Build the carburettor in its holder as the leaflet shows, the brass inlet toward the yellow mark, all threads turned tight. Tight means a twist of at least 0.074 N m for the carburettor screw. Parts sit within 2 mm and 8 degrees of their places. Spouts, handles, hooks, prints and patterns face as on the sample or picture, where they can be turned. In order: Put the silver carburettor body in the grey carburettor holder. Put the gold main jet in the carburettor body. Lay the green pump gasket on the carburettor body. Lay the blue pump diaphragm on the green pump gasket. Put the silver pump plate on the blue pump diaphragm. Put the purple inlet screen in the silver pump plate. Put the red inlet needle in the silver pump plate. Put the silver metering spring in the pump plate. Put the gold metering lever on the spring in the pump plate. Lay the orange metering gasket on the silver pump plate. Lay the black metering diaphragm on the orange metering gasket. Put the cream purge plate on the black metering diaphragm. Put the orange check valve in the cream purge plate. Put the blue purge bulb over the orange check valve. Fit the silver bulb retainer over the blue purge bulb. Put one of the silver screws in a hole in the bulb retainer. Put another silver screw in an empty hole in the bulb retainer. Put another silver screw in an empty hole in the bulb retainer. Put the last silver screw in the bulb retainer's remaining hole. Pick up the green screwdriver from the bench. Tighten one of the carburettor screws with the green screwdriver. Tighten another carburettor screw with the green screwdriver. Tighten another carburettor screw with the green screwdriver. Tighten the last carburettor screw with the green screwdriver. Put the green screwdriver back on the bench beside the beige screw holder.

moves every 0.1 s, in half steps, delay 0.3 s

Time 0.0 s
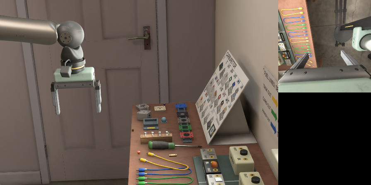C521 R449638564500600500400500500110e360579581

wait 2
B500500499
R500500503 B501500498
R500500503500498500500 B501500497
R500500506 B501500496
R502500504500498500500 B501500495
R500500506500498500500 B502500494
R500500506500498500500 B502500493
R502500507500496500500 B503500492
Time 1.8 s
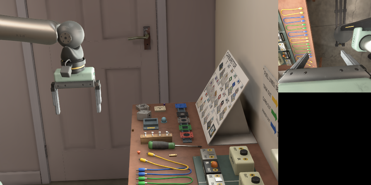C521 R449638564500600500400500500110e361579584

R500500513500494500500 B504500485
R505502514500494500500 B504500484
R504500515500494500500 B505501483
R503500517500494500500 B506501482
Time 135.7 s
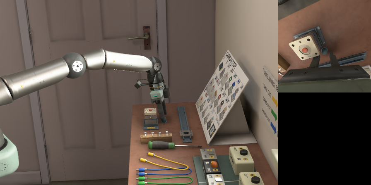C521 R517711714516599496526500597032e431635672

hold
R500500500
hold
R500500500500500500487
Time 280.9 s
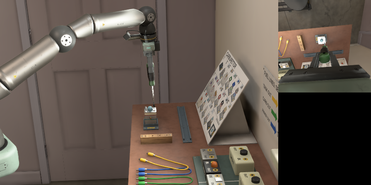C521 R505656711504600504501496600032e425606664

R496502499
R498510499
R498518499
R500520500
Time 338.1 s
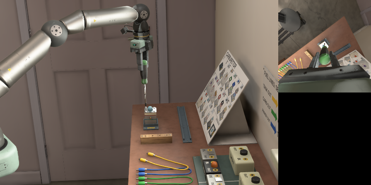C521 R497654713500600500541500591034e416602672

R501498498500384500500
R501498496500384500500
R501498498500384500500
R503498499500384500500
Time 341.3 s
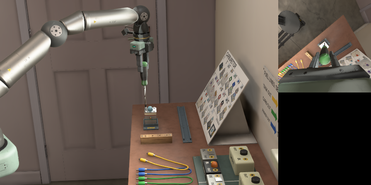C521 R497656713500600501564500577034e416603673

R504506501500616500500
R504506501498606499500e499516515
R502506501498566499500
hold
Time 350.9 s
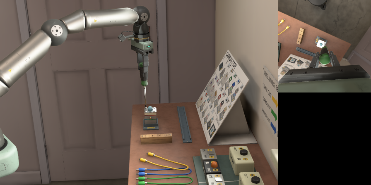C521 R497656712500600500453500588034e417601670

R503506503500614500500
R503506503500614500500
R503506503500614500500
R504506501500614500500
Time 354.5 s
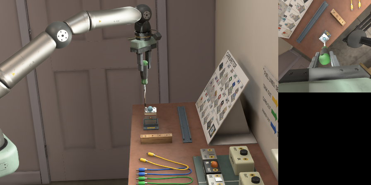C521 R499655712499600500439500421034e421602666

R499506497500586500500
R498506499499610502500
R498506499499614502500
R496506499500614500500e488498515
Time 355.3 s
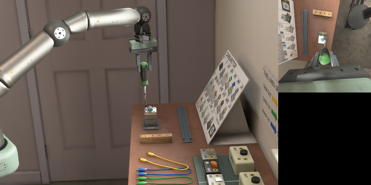C521 R498656711500600500401500490034e419601667

R499506504500614500500
R499506504500614500500
R499506504500614500500
R501506504500614500500
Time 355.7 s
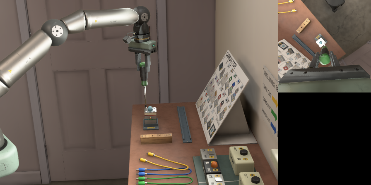C521 R497656712500600500427500569034e417601670

R501506504500614500500e493510519
R501506503500616500500
R501506504500616500500
R503506503500614500500
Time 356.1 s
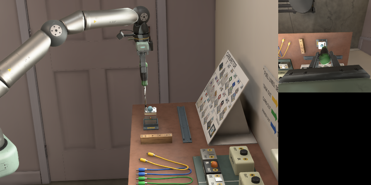C521 R497656712500600500505500600034e416602672

R503506503500614500500
R503506503500614500500
R504506501500614500500
R504506501500614500500
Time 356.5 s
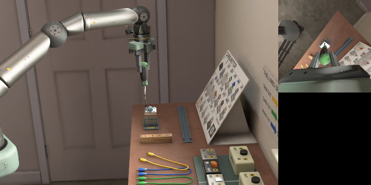C521 R497656713500600501572500569034e415604675

R504506501500606500500
R502506501500566500500
R502506501500524500500
hold
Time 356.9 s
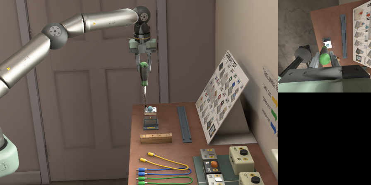C521 R498656713500600501598500481034e415606676

hold
R499492502500486500500
R499482502500462500500
R498484499500428500500
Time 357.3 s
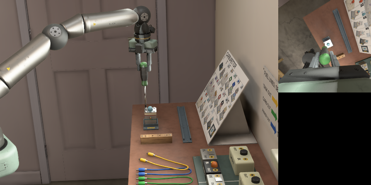C521 R498656713500600501593500462034e416607677

R496498499500400500500e497496501
R496502499500386500500
R496502499500384500500
R497498497500384500500
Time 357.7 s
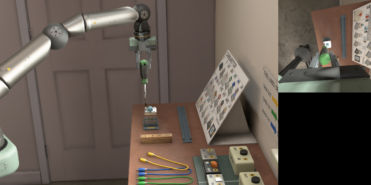C521 R498654713500600500600500493034e416606675

R499498497500384500500
R496498499500384500500
R499500497500384500500
R499498496500384500500
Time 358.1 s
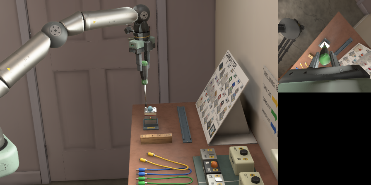C521 R497655713500600501560500580034e416604675

R501498496500384500500
R501498498500384500500
R503500497500384500500
R503500497500384500500
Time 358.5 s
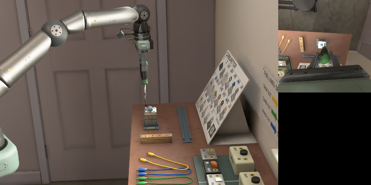C521 R497655712500600500475500597034e416602672

R503498499500384500500e505500493
R502498501500384500500
R502500501500384500500
R503500499502384501500
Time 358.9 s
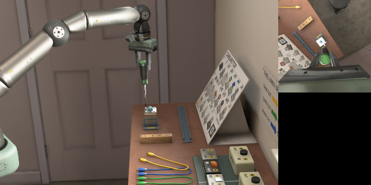C521 R498655712499600500414500551034e418602669

R504498501502384501500
R504498501501384498500
R501502503501390498500
R499508502500422500500
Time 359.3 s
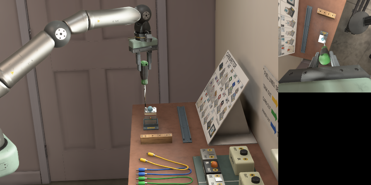C521 R498655712499600500411499454034e420602667

R500516500500466500500
R500512500500530500500
R498506499500586500500e493504514
R498506499499610502500
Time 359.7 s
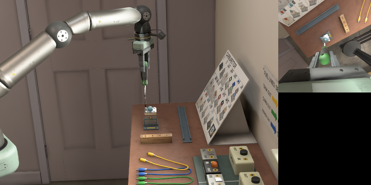C521 R499656712500600500460500408034e421602666

R496506499500614500500
R496506499500614500500
R497506501499614502500
R497506501499614502500
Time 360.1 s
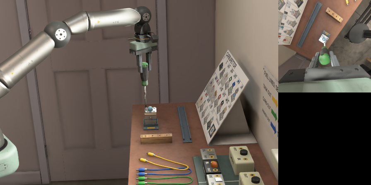C521 R498656712500600500414500449034e420602667

R497506501500614500500
R497506503500614500500
R499506504500614500500
R499506504500616500500
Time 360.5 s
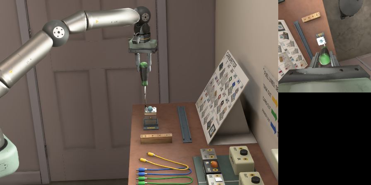C521 R498656711500600500402500522034e418602669

R499506504500614500500e491506520
R501506504500614500500
R501506504500614500500
R501506503500614500500
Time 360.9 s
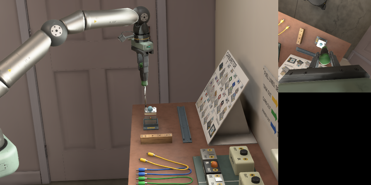C521 R497656712500600501463499593034e417602671

R501506503500616500500
R503506503500616500500
R503506503500614500500
R503506503499614502500
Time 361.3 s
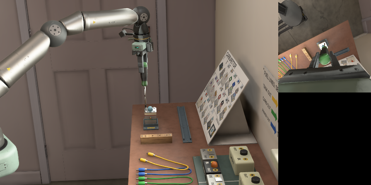C521 R497656713500600501546499589034e415603674

R503506503499616502500
R504506501500616500500
R502506501500608500500
R502506501499568502500
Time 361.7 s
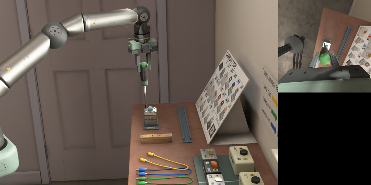C521 R498656713500600501594500533034e415605676

hold
hold
R498506499500504500500
hold
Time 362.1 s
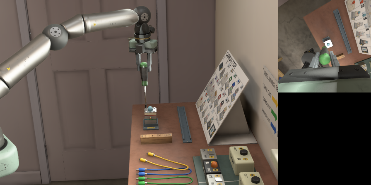C521 R498656713500600500593500463034e416607677

R499506502
hold
hold
R500492500500486500500
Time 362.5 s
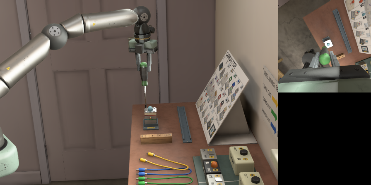C521 R498656713501600501593500463034e415606677

R499482502500462500500e504504499
R497484501500430500500e503500499
R496498501500402500500
R496502499500390500500
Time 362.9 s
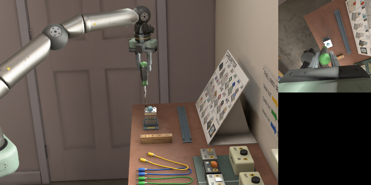C521 R498655713500600500596500471034e416607677

R496500499500388500500
R496498499500388500500
R498498495500388500500
R498498495500388500500
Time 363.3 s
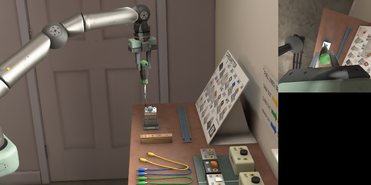C521 R497655713500600501590500544034e415605676

R499500497500386500500
R501500498500386500500
R501498496500388500500e503498492
R501498496500388500500
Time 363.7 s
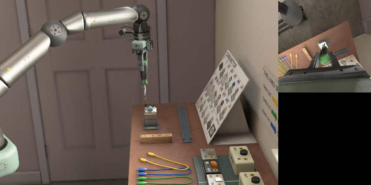C521 R497655713500600501535500594034e416603674

R501498498500388500500
R503498497500386500500
R503502499500394500500
R501510498500436500500
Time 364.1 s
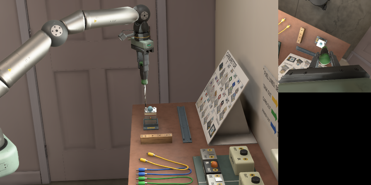C521 R497655712499600500451499587034e417602672

R501516498
R498512499500496500500
R499506502500506500500
R499506502500544500500
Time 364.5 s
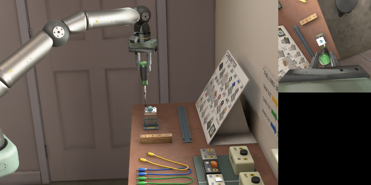C521 R498656711499600500405499533034e418602670

R499506502500582500500
R497506503500598500500
R499506504500602500500
R499506504500604500500e491506518
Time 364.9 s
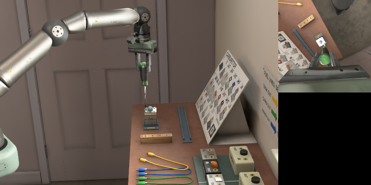C521 R497656712500600500414500552034e418601670

R499506502500604500500
R501506504500604500500
R501506503500604500500
R501506503500604500500
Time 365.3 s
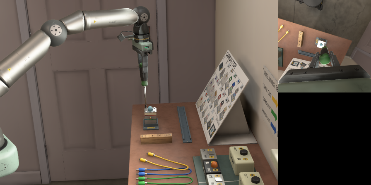C521 R497656712500600500473500596034e416602672

R501506503500604500500
R503506503500604500500
R503506503500598500500
R502506501500562500500
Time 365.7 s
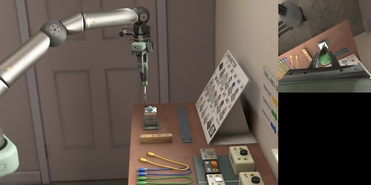C521 R497657713500600501547499588034e415603674

R502506501500524500500
hold
hold
R500506500500530500500
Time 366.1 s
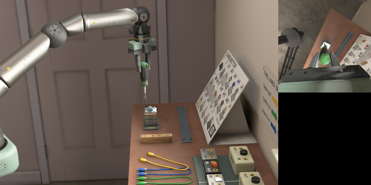C521 R497657713500600501585499552034e415604676

R502506501500552500500
R502506501500540500500
hold
hold
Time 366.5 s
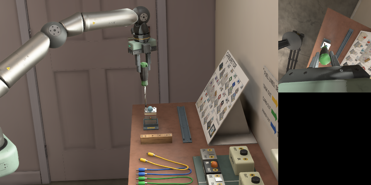C521 R497657713500600501589499545034e415605676

R502506501499530502500
R502506501499550502500e501514509
R500506500500538500500
hold
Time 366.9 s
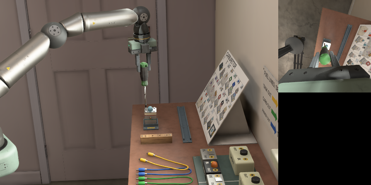C521 R498657713500600501596499528034e415605676

hold
hold
R503506499499532502500
R503506499499552502500
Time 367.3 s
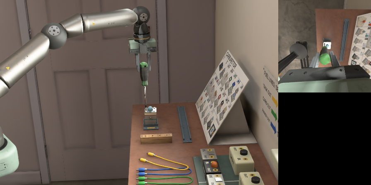C521 R498657713501600501600499509034e415606677

R501506498500538500500
R500506500
hold
hold
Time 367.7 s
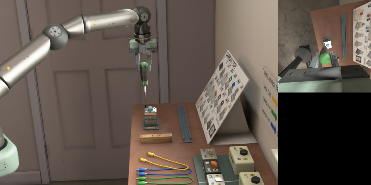C521 R498657713500600501599500489034e415607677

R501506498500532500500
R503506499500552500500
R502506501499538502500
R501506498499520502500
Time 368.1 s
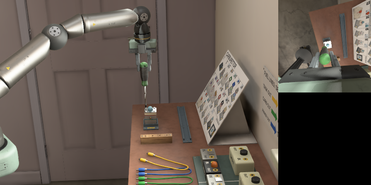C521 R498657713501600501599500484034e415607678

R501506498500514500500
hold
R500504500500510500500
R501502498500502500500
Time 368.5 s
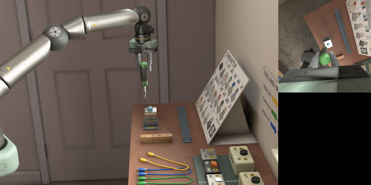C521 R498657713500600500594500467034e416608678

R501498498500494500500
R500486500500494500500
R501474498
R502468494500498500500
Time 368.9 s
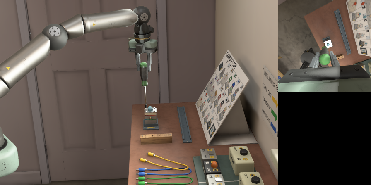C521 R498657713500600500595500468034e415607678

R507470486500492500500
R516476467500472500500
R526480450500448500500
R534488434500428500500
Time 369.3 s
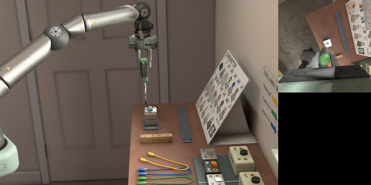C521 R499651712500600500596500471034e417607676

R537496426500418500500
R536502428496414499500
R536508430492414497500
R531512432488416492500e491482495
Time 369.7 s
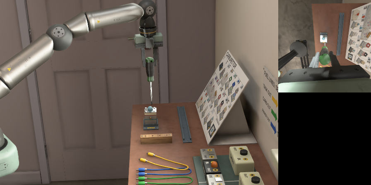C521 R505648700500600501599500515034e421606670

R526512433485420484500
R519516437481426476500
R515524433480430472500
R512534430484436467500
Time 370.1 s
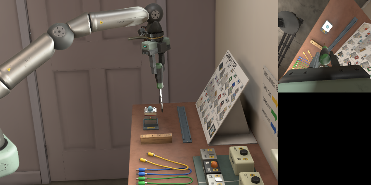C521 R512650686504600496575499566034e423603665

R511544428488444462500
R509556429491458459500
R507564432494470457500
R506572443495484460500
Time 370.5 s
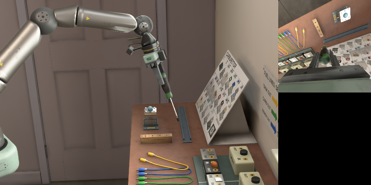C521 R517657669533594493524499597034e410589666

R507578451496496464500
R504572465497502473500
R502560477500502483500
R500542489501500490500
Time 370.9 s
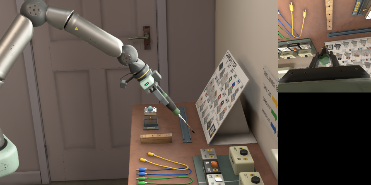C521 R518672655562579498504500600034e404579658

R499524496
R500510500
R499502502
hold
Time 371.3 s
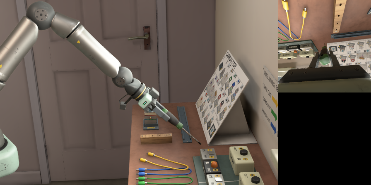C521 R519684651570571497505500600034e411581652

hold
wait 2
R497508501501500498508
R494518500
R485526499
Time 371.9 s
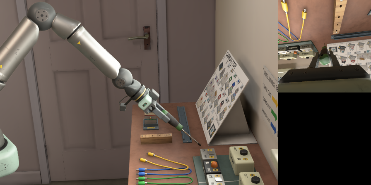C521 R519685651570571497505500600034e411582652

R476530502
R469544504
R470550502
R474554501
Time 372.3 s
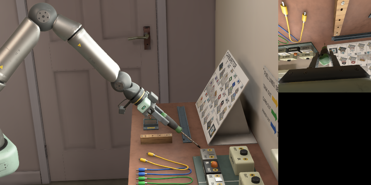C521 R518688651571571497505499600034e413582651

R476556502
R480556501
R485554501
R489548502
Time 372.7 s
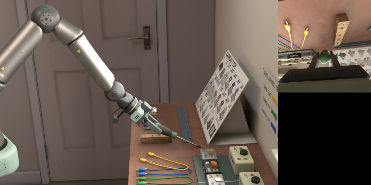C521 R511699651571570497505499600034e415585650

R493540502499498502500
R496526499
R499514497
hold
